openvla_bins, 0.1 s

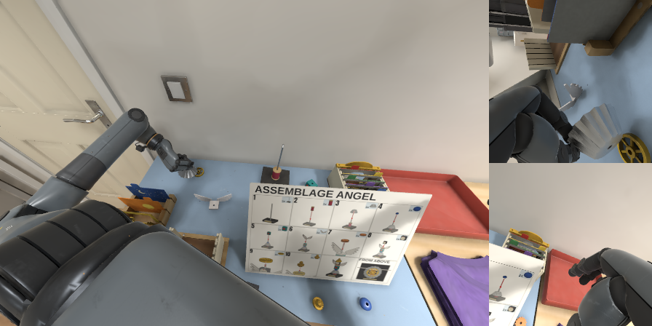R 438 113 255, 0 65 76, 48 -66 57, 96, tips 17 -13 122, 29 106 123, 6 107 125, -18 107 121. L -218 9 656, 63 19 75, -37 -78 51, 0, tips 14 -40 123, 24 -48 124, 6 -45 64, -13 -42 57. Base. Head 29 49. Camera 597, 0 -65 -76

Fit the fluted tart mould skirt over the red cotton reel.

128 128 128 128 128 128 255 128 128 128 128 128 128 128 128 128 128 128 128 128 127 127 128 128 128 0 128 128 128 128 128 128 128 128 128 128 128 128 128 128 128 128 128
